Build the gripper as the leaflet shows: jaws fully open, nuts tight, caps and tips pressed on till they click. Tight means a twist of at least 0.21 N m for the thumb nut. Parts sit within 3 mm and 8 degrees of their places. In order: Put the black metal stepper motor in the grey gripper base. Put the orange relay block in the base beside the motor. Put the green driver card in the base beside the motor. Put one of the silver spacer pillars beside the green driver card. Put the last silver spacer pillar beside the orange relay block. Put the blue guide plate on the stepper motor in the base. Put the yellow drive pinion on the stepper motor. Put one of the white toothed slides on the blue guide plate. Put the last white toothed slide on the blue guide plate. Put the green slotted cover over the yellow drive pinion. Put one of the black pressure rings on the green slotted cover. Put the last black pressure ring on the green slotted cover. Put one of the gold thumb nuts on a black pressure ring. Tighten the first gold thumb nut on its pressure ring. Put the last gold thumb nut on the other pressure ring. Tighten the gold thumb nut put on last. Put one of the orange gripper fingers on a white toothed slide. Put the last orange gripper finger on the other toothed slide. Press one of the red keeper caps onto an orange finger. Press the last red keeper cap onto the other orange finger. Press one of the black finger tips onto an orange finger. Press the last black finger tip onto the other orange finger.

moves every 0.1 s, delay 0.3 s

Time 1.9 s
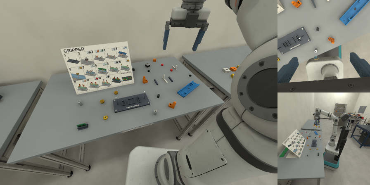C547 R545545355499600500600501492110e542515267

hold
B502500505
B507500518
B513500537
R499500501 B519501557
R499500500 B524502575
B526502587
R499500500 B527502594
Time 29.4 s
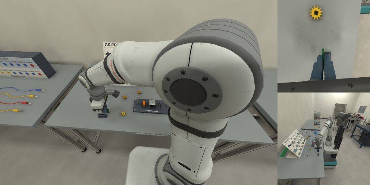C547 R461620329499600499504499400003e526517276

R556487510500470499500
R556487510501469499500
R556488510501469499500
R555488510500469499500
R555488510500470499500
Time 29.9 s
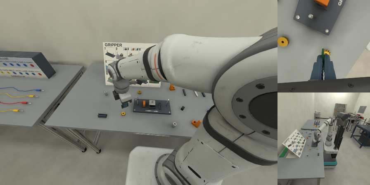C547 R490613334499600499553500415003e541515265

R556487510500471499500
R556489510500471499500
R552500510500473499500
R546513510500476499500
R532525507500480499500
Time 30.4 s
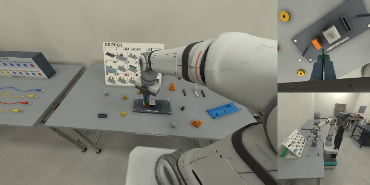C547 R519607339498600500589502455003e544515255

R517531504500485499500
R506530501500492499500
R502523501
R500513500
hold
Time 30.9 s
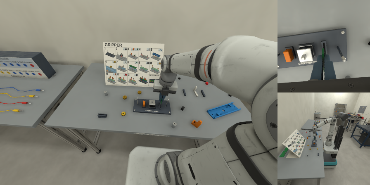C547 R536617342499600500600501490003e542515261

hold
hold
R500501500501500500500
R499502499
R499502499
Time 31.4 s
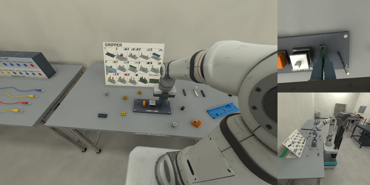C547 R536622342499600500600501491003e542515263

R499502500
R500503501
R500503500
R500504500
R500504500
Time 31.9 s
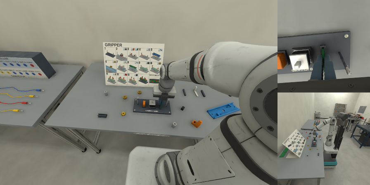C547 R536623342499600501600501491003e542515263

R500504500
R500504500
hold
hold
hold
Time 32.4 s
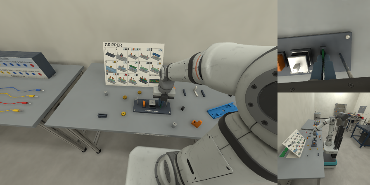C547 R536625342499600501600501491003e542515265

R500500500500499500510
hold
hold
hold
R500493500
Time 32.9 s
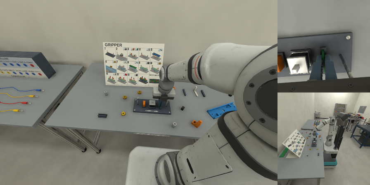C547 R536625342499600501600501492013e542515265

R500481499
R500467499500501500527
R501457500
R503453495498499500500
R506454486495496500500
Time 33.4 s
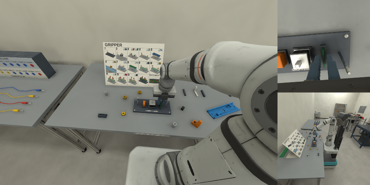C547 R536618342499600501600501491013e543515260

R512474479491493500500
R519508475488491500500
R522531471486490499500
R520533464486490499500
R515526460488491499500
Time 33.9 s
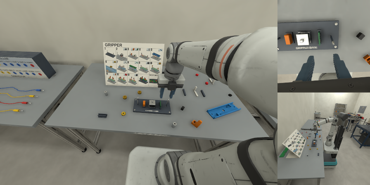C547 R541603334499599490600501500040e543515252

R512521462490492498500
R509517468492494498500
R507513475494495499500
R505509483
R502504492499499499500
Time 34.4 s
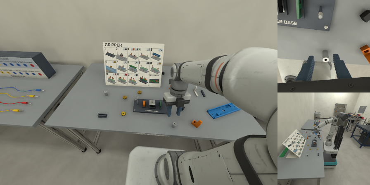C547 R548617315504595470599501515040e542515252

hold
hold
hold
R500506499499500500500
R500513497
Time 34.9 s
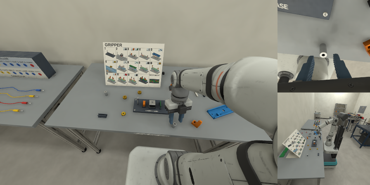C547 R550619311506594468598500518040e542516250

R500517498
R500516499
R500512500
R500508500
hold
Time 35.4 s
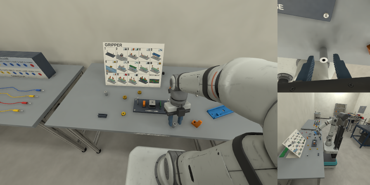C547 R550626310506594467598500518040e542515255

hold
R500499500500500501468
hold
R500500500500500500500
hold
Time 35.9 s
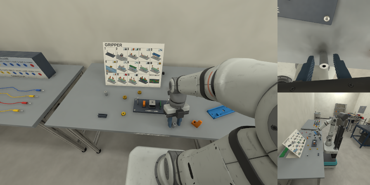C547 R550628310505594467598501518038e542515256

hold
hold
R500499502
R500495510500501500500
R500490519500502500500
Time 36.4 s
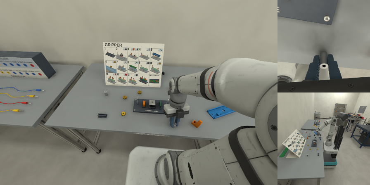C547 R549628310505594467598501518016e542515256

R499485529500504500500
R498479535500506500500
R496469533500509500500
R494461528500510500500
R493459526500510500500
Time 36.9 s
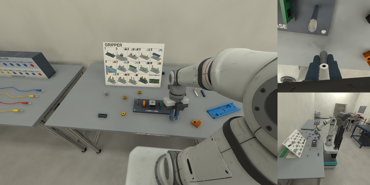C547 R549621321503594466599501512016e542515264

R494462530500509500500
R495470531500508500500
R496480528500506500500
R497496520500504500500
R499508512500502500500
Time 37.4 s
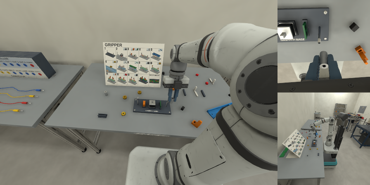C547 R546602337498594466600501495016e543515270

R500509505
hold
R500500500
hold
R500500500
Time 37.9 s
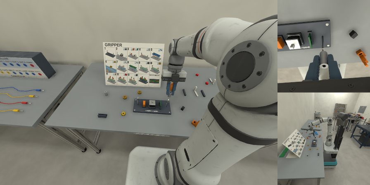C547 R546603343496594466600501491016e543516276

R500502498
R499503496
R499503495
R500503495
R500503498
R500503500
